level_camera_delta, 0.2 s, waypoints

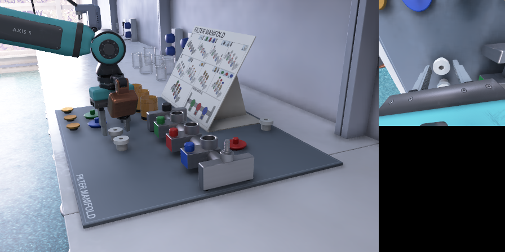R -209 350 932, 0 100 0, 86 0 50, 54. Base. Camera 391, -1 35 94, 100 2 0

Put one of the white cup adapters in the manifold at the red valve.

R500500500500500500476
